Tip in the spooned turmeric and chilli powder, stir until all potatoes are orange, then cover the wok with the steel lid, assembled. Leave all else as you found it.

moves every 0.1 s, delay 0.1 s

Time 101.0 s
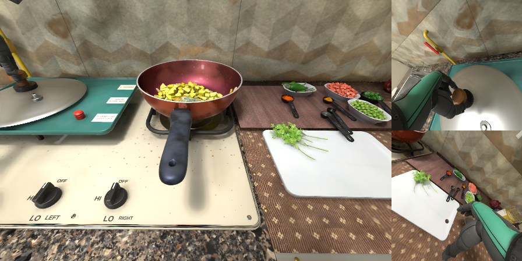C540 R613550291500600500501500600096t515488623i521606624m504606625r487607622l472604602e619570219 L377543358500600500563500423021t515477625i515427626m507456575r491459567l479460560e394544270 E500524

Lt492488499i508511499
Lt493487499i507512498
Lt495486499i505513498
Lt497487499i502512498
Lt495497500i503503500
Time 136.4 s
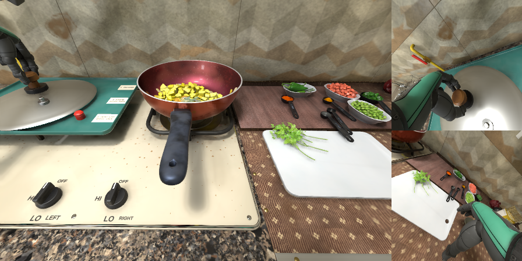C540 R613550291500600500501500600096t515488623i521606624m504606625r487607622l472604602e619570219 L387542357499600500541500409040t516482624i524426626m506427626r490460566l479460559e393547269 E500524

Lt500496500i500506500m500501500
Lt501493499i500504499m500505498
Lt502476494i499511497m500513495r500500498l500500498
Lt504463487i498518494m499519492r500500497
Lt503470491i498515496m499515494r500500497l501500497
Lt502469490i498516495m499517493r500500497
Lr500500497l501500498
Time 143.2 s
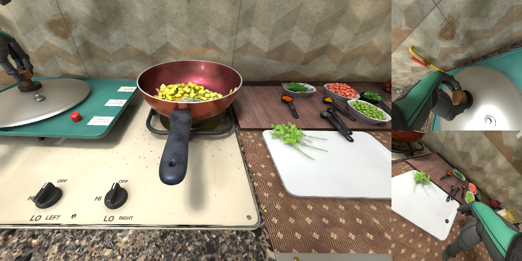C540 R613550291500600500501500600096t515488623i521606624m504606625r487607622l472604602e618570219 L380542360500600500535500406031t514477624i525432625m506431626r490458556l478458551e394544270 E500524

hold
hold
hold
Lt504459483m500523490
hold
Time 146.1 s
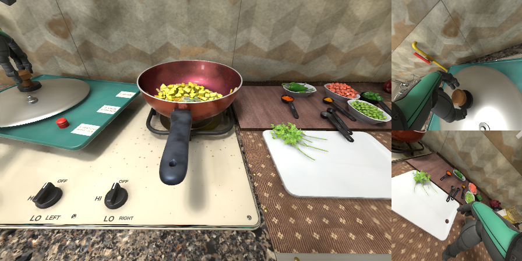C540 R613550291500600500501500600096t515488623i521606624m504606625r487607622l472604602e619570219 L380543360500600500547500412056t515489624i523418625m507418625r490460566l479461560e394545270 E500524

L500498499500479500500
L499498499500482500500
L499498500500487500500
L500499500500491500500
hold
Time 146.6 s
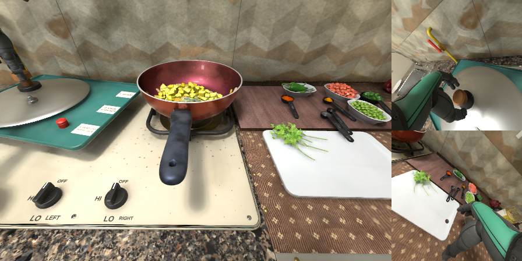C540 R613550291500600500501500600096t515488623i521606624m504606625r487607622l472604602e619570219 L379542360500600500572500430056t515489624i523418625m507418625r490460566l479461560e397543273 E500524

hold
hold
Lt500495500i500505500m500505500
hold
Lt500495500i500505500m500505500
Lt500496500i500505500m500505500
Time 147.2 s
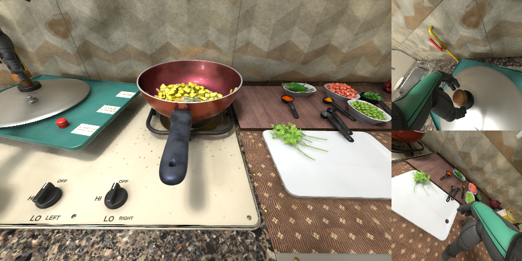C540 R613550291500600500501500600096t515488623i521606624m504606625r487607622l472604602e619570219 L379542360500600500573500432048t515485624i523422625m507422625r490460566l479461560e398543273 E500524

Lt500496500i500505500m500505500
Lt500496500i500505500m500505500
Lt500496500i500504500m500505500
Lt500496500i500504500m500505500
Lt500501500i500504500m499500500
Lt500493499i500503500m500504499
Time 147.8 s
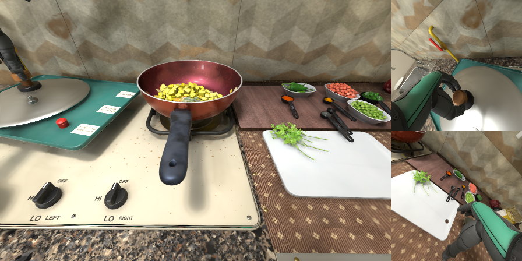C540 R613550291500600500501500600096t515488623i521606624m504606625r487607622l472604602e619570219 L379542360500600501573500432036t515481625i524430626m506429626r490460566l479461560e398543273 E500524

Lt502476494i499510498m500511496r500499498l500500498
Lt503467490i498514496m500515494r500500497l501500497
Lt503469490
Lt503468489i498515495m499516494r500500497l501499497
Lt503469490r500500497
Lr500500497l500500498
Lr500500497l500500498
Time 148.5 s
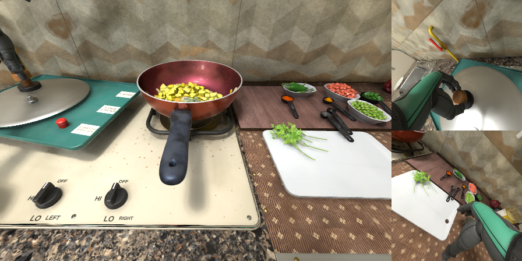C540 R613550291500600500501500600096t515488623i521606624m504606625r487607622l472604602e619570219 L379542360500600500573500432032t515477624i524431625m506431625r491460561l479460555e398543273 E500524

L500501500
L500504500r500499497l500499498
L500506500
L500508500t503465487i498517495m500518493r499499498l500499498
Lt504461485i498520494m500520492r499499499
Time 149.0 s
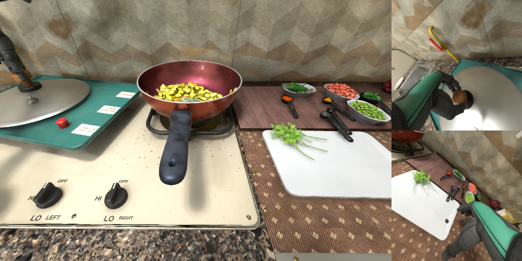C540 R613550291500600500501500600096t515488623i521606624m504606625r487607622l472604602e618570219 L379542360500600501573501432032t515477624i524431625m506431625r491459557l479459552e398543274 E500524

Lt504458482i497522493m499522491l500499499
Lr500498499
hold
L499508500499502500500
L499508500499505500500
L499508500499508500500
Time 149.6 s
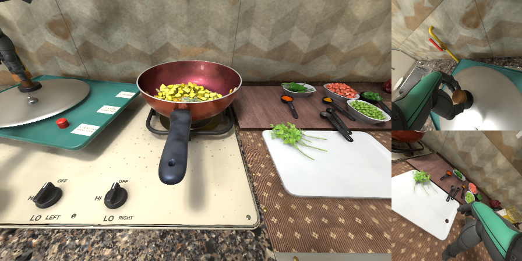C540 R613550291500600500501500600096t515488623i521606624m504606625r487607622l472604602e618570219 L379542360500600501573501431031t515476624i523430625m505431625r490457556l478458551e397544273 E500524

L499508501499510500500
L500508501499510500500
L500508501499510500500
L500508501499511500500
L500508501499511500500t499459482i499524492
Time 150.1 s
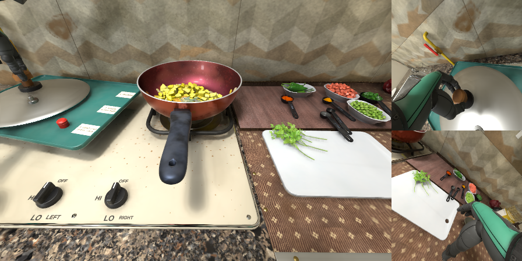C540 R613550291500600500501500600096t515488623i521606624m504606625r487607622l472604602e618570220 L379542360500600502562501421031t519476624i522430625m504432625r490457556l478458551e395545272 E500524

L501508501499511500500
L501508502499511500500t495459483m501520492
L501508502499509500500
Lt494459482
L501508501499503500500
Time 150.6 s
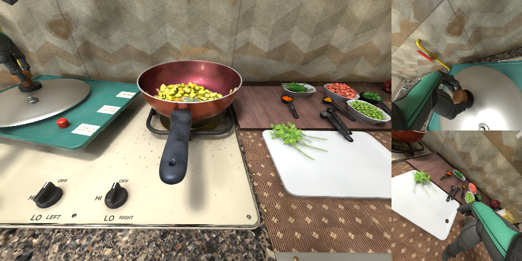C540 R613550291500600500501500600096t515488623i521606624m504606625r487607622l472604602e618570220 L379542360500600502548501412030t521476624i525430625m504432625r490457556l478458551e394545271 E500524

Lt493460482
hold
L501508502499499500500t496479494i498512497m501511496
L501507502499496500500t501500500i500501500m500501500
L501507501499495500500t500501500i500499500m500499500
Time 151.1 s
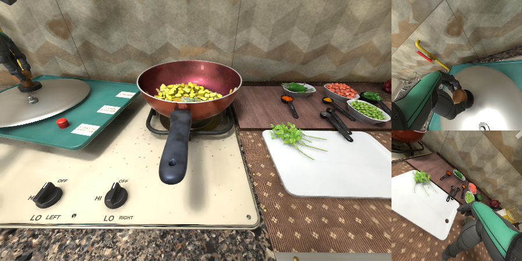C540 R613550291500600500501500600096t515488623i521606624m504606625r487607622l472604602e618570220 L379542360500600501548501412030t521476624i526430625m504432625r490457556l478458551e394545270 E500524

L501507501t500501500i500498500m500499500
Lt500501500i500498500m500499500
Lt500501500i500497500m500498500
Lt498507500i499492500m501491500r500502504l500502502
Lt496511500i499490500m502487500r500501504l501503503
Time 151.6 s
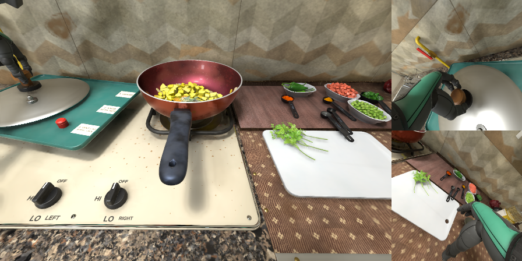C540 R613550291500600500501500600096t515488623i521606624m504606625r487607622l472604602e619570219 L379544360500600501552501415037t521479624i526427625m504429625r490457556l478458551e395546270 E500524

Lt496508500i499493500m502491500r500502507l501502506
Lt497504500i499497500m501497500
Lt497497500i499501500r500501505l500500505
Lt498496500
Lt499491500i499504500m500503500r500500501l500500501
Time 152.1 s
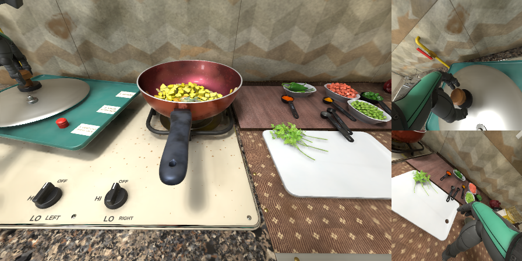C540 R613550291500600500501500600096t515488623i521606624m504606625r487607622l472604602e619570219 L379544360500600501552501415056t516488624i524418626m506418625r490460564l479461558e395546270 E500524

Lt500499500i500502500r500500501l500500501
Lt500496500i500503500m500503500l501500500
Lt500503500i500499500m500501500
Li500499500
L500495500
L500488500
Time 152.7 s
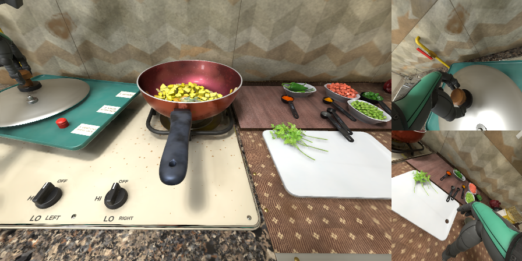C540 R613550291500600500501500600096t515488623i521606624m504606625r487607622l472604602e619570219 L379544360500600501552501415049t515484624i524421626m506421625r490460566l479461559e395546270 E500524

L503478498
L506469494
L517473486500499500500
L530486475500498500500
L539498468
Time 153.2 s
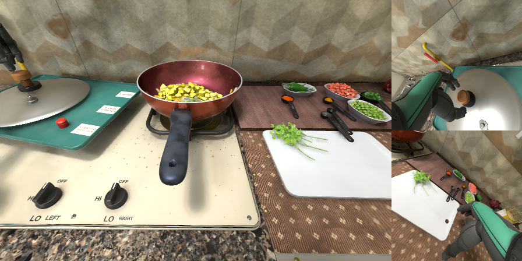C540 R613550291500600500501500600096t515488623i521606624m504606625r487607622l472604602e619570219 L383533357500600501552501415050t515485624i524421626m506421625r490460566l479461559e396541272 E500524

L541502465499498500500e493517490
L543503465499498499500e484503484
L544504464499498499500e475487476
L542506464e474478473
L540508465499499499500e479477476
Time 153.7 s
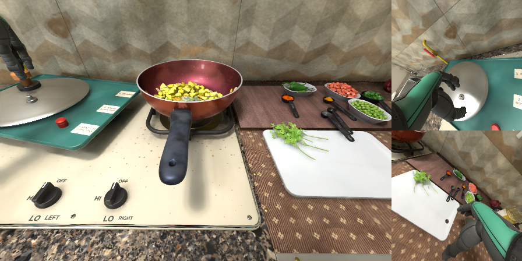C540 R613550291500600500501500600096t515488623i521606624m504606625r487607622l472604602e619569219 L406533338499600501556501417050t515485624i524421626m506421625r490460566l479461559e387541262 E500524

L533516472499499499500e485483481
L522527482e487490481
L511529491e489494482
L504523496499500499500e492496486
L501514499e496500493
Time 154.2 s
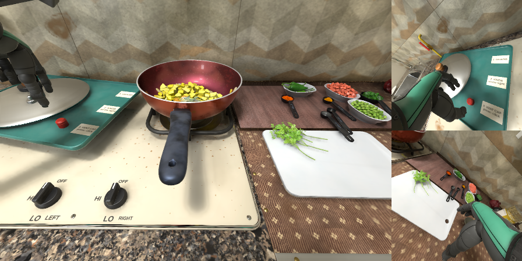C540 R613550291500600500501500600096t515488623i521606624m504606625r487607622l472604602e618570219 L418543328500600500557501418050t515485624i524421626m506421625r490460566l479461559e381537254 E500524

hold
L500502500
hold
hold
L500506500t500496500i500504500m500504500
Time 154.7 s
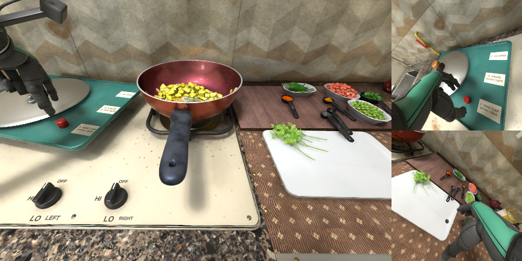C540 R613550291500600500501500600096t515488623i521606624m504606625r487607622l472604602e619570219 L418546328500600500557500418050t515485624i524421626m506421625r490460566l479461559e380537252 E500524

L500514501t500495500i500505500m500505500
L501522501t500495500i500505500m500505500
L501524501t500499500i500501500m500501500
L500522500t500492499i500505499m500504499r500500499l500500499
L500516499t500499500i500502500m500502500r499500500l499500500
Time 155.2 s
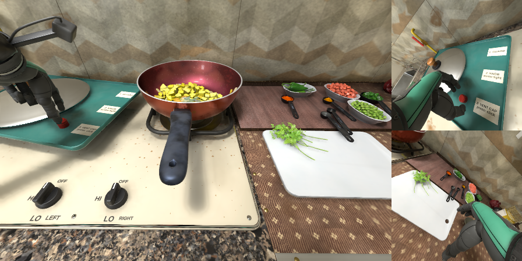C540 R613550291500600500501500600096t515488623i521606624m504606625r487607622l472604602e619570219 L419554328500600500557500418040t515481624i524426626m506426625r490460566l479461559e379539250 E500524

L500509499t500496499i500503499m500503499
Lt500502500i500499500m501500500r500500501l500500501
L500500500
Lm500499501
Lt500499500i500502500m500502500
Lt500496500i500504500m500505500
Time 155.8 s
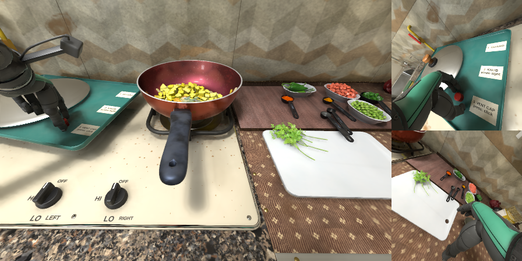C540 R613550291500600500501500600096t515488623i521606624m504606625r487607622l472604602e619570219 L418559328500600500557500418036t515478624i524428625m507428625r490460566l479461560e378540249 E500524

Lm500505500
Lt500497500i500504500m500505500
Lt500497500i500504500m500505500
Lt500497500i500504500m500505500
Lt500497500i500504500m500505500
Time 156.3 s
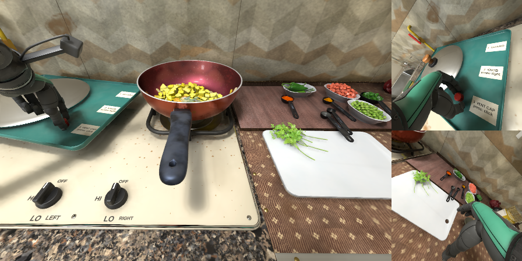C540 R613550291500600500501500600096t515488623i521606624m504606625r487607622l472604602e619570219 L418559328500600500557500418025t515474624i524433625m506435625r490460566l479461560e378540249 E500524

Lt500497500i500504500m500505500
Lt500499500i500504500m500502500
Lt500501500i500504500m500500499
Li500504500
Li500504500
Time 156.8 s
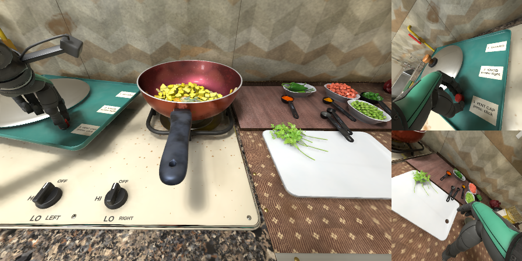C540 R613550291500600500501500600096t515488623i521606624m504606625r487607622l472604602e619570219 L418559328500600500557500418018t515473624i524440625m507439626r490460566l479461560e378540249 E500524

Li500505500
Lt500498500i499500500
Lt500493499i499501499m500502500r500500498l500500499
Lr500500497l501500497
Li500503499r500500497
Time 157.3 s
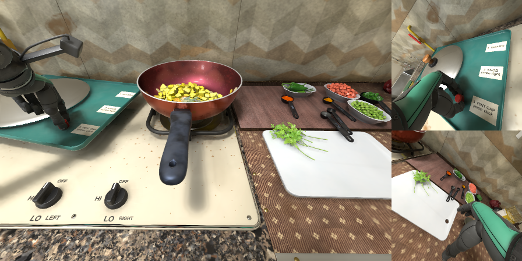C540 R613550291500600500501500600096t515488623i521606624m504606625r487607622l472604602e619570219 L419559328500600500557500418017t515473624i523442625m507439625r490460566l479461560e378540249 E500524

Lt501494499i500504499m499503499r500500497l501500497
Lt501493499i499505499m499504499r500500497
Lt501492498r500500497l500500498
Lt501491498r500500497l500500498
L500499500m500504498l500499498
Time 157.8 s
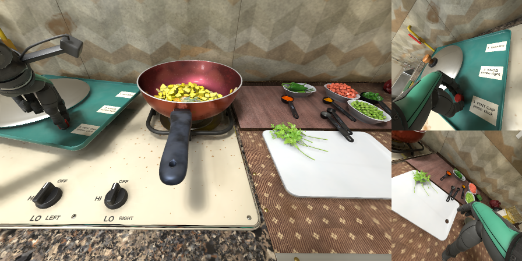C540 R613550291500600500501500600096t515488623i521606624m504606625r487607622l472604602e619570219 L418559328500600500557500418015t515472624i523443626m506440625r490460561l479461555e378540249 E500524

L500494500
L500486500i500505498r500499498l500499498
L499476500
L498469501
L491467505r499499499l500499499
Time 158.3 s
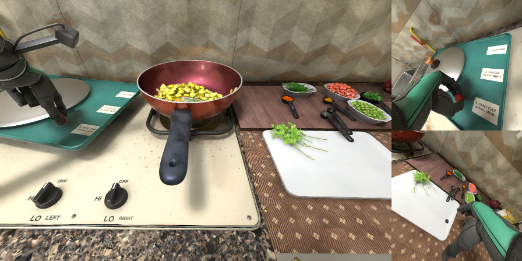C540 R613550291500600500501500600096t515488623i521606624m504606625r487607622l472604602e619570219 L418553328500600500557500418015t515471624i524443625m506441625r490459558l478460552e379539251 E500524

L484470510
L474478515
L468486518r500498499e499493499
L465492520
L465493521t501490498
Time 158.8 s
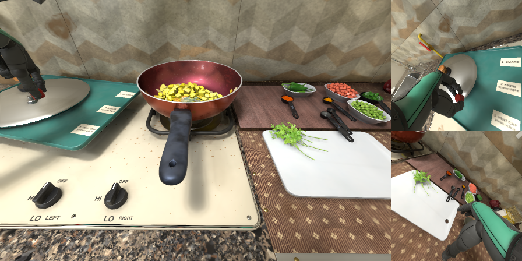C540 R613550291500600500501500600096t515488623i521606624m504606625r487607622l472604602e619570219 L409541334500600499557499418015t515471624i524443625m506441625r490458557l478459551e380535254 E500524

L468495520t501489497i498505498m500504498
L471496517t501488497i498506498m500505498
L478497512
L485497508
L492498504t501490497i499505498m500504498
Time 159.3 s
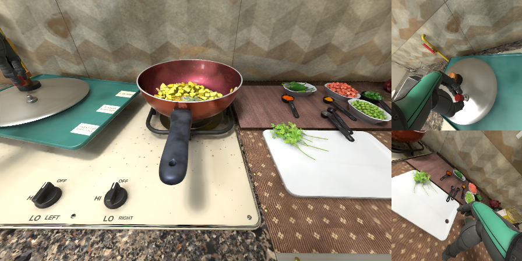C540 R613550291500600500501500600096t515488623i521606624m504606625r487607622l472604602e619569219 L393538343501600499557499418014t515471624i524443625m506440625r490457556l478459551e381534255 E500524

Lt501492498i499505499m500504499
hold
hold
hold
L501504501
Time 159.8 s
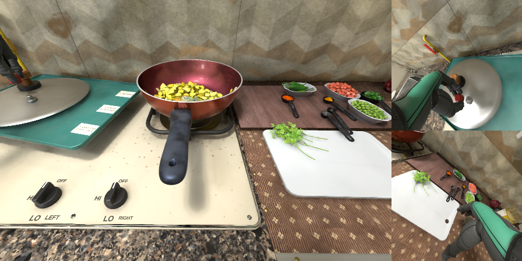C540 R613550291500600500501500600096t515488623i521606624m504606625r487607622l472604602e619569219 L391537344500600500557500418015t515471624i524443626m506440625r490457556l478459551e381534255 E500524

L501509502
L501514503
L501516502
L500514501
L500511500
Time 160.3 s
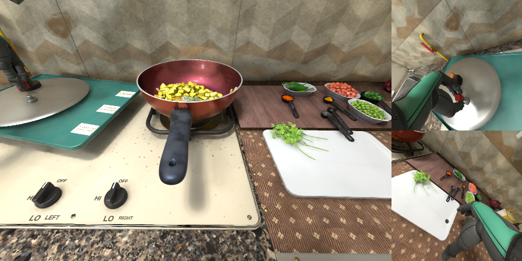C540 R613550291500600500501500600096t515488623i521606624m504606625r487607622l472604602e619569219 L391543345500600500557500418015t515471624i524443626m506440625r490457556l478459551e381535255 E500524

hold
hold
L500500500
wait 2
L500501500
L500503499
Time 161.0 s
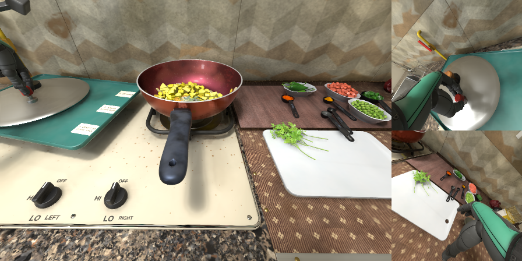C540 R613550291500600500501500600096t515488623i521606624m504606625r487607622l472604602e619569219 L391546346500600500557500418015t515471624i524443626m506440625r490457556l478459551e380536254 E500524

L500505499
L500505500
L499505500
L499506500
L500505500
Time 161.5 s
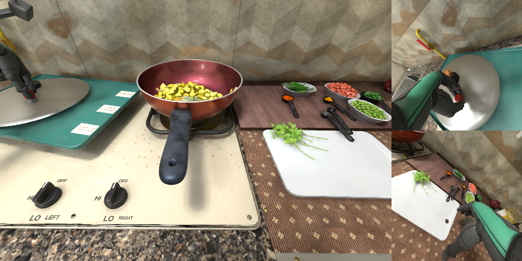C540 R613550291500600500501500600096t515488623i521606624m504606625r487607622l472604602e619570219 L391549346500600500557500418015t515471624i524443626m506440625r490457556l478459551e380537253 E500524

L500504500
L500499500
L500499500t500491498i499505498m500505498
hold
hold
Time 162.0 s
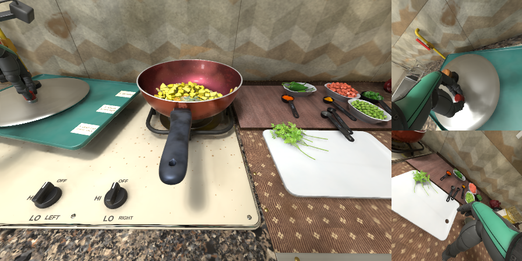C540 R613550291500600500501500600096t515488623i521606624m504606625r487607622l472604602e619570219 L391549346500600500557500418015t514471624i523443626m506440625r490457556l478459551e380537253 E500524

Lt501490498
hold
Lt501493498i499504498m500503498
Lt500498499i500501499m500501499
Lt500501500i500499500m500499500
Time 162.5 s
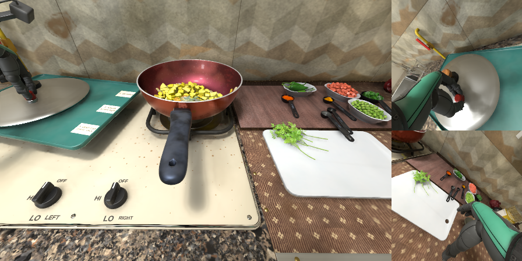C540 R613550291500600500501500600096t515488623i521606624m504606625r487607622l472604602e619569219 L391549346500600500557500418015t514472624i523443625m506440625r490457556l478459551e380537253 E500524

Lt500501500i500499500m500499500
Lt500502500i500498500m500498500
Lt500502500i500497500m500497500
Lt500505500i500493500m500493500r500501501l500501501
Lt501504500i500490500m500493500r500500503l500501504
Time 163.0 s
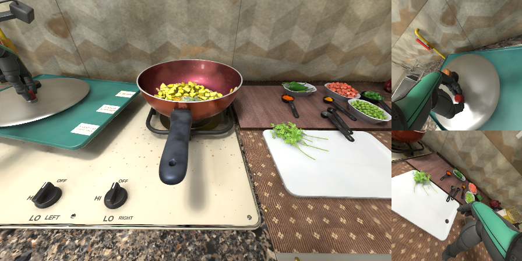C540 R613550291500600500501500600096t515488623i521606624m504606625r487607622l472604602e619569219 L391549346500600500557500418021t514475624i524440625m506437625r490457556l478459551e380537253 E500524

Lt501501500m500494500r500500504l500501503
Lm500495500r500501503l501501506
Lt500498500m500496501r500503504l501501504
Lr500502504l501501504
Lt500499500r500501504
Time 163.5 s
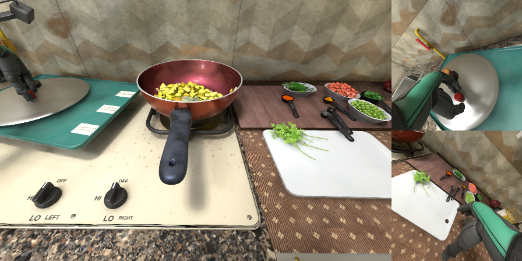C540 R613550291500600500501500600096t515488623i521606624m504606625r487607622l472604602e619569219 L391549346500600500557500418031t515476624i524431625m506429625r490460562l479461558e380537252 E500524

Lr500500502
Lm500501500r500500502
L501498500
L501493500
L500487499501500500500m500501500
L500482498504499502500
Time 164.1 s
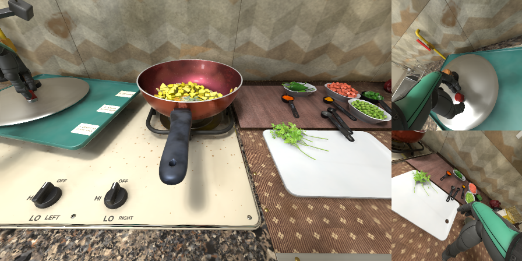C540 R613550291500600500501500600096t515488623i521606624m504606625r487607622l472604602e619569219 L391547346500600500557500418031t515476624i524431625m506430626r490460566l479461560e380537253 E500524

L500480497508498504500
L500483495513496505500
L500487494515496506500
L501491495515496506500
L501492496513497505500
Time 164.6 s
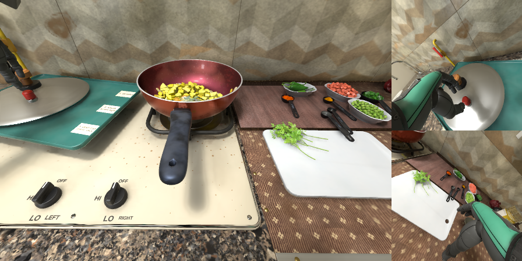C540 R613550291500600500501500600096t515488623i521606624m504606625r487607622l472604602e619569219 L391539344492598519560520423030t515476624i524431625m506430626r490460566l479461560e378536249 E500524

L501494497510498504500
L500496498506498502500
L500498498503499501500
hold
L500500500
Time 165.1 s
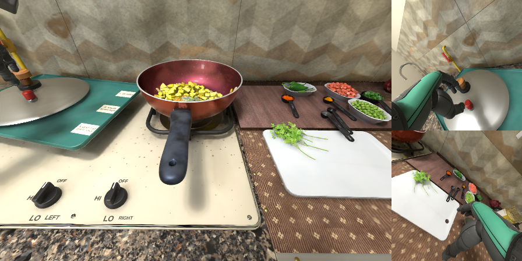C540 R613550291500600500501500600096t515488623i521606624m504606625r487607622l472604602e619569219 L391536344486594531561533428030t515476624i524431625m506430626r490460566l479461560e375536243 E500524

hold
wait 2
Lt505498500i500496501m500499500
Lt528487498i502476500m500488503r500500505l500500501
Lt547466486i503449490m500458502r498491535l500500514
Lt545449469i502441477m499440492r494448553l492478540
